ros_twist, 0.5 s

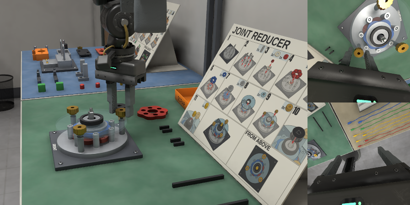R 517 -351 370, 0 0 -100, 0 -100 0, 110. L 536 162 85, 0 0 -100, -77 64 0, 36. Base. Camera 479 -656 398, 15 93 -34, 99 -16 1

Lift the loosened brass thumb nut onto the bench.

right_twist: {linear: {x: 0.000, y: 0.000, z: 0.000}, angular: {x: 0.00, y: 0.00, z: 0.00}}
right_gripper: {position: 0.110}
left_twist: {linear: {x: 0.000, y: 0.001, z: -0.001}, angular: {x: 0.00, y: 0.01, z: -2.10}}
left_gripper: {position: 0.036}
cmd_vel: {linear: {x: 0.000, y: 0.000}, angular: {z: 0.000}}
